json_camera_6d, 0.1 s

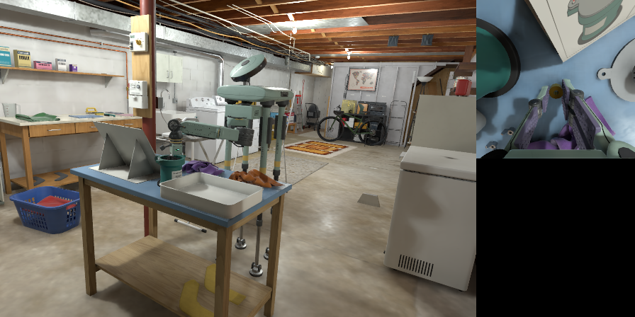R -337 63 1636, -5 97 22, -38 -22 90, 22. Base. Camera 478, 5 -97 -22
{"arm": {"position": [-0.337, 0.063, 1.636], "rotation": [-0.923, 0.038, -0.383, -0.381, -0.225, 0.897], "gripper": 0.022}, "base": [0.000, 0.000, 0.000]}

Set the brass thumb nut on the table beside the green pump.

{"arm": {"position": [-0.338, 0.075, 1.638], "rotation": [-0.933, 0.033, -0.357, -0.355, -0.226, 0.907], "gripper": 0.037}, "base": [0.000, 0.000, 0.000]}
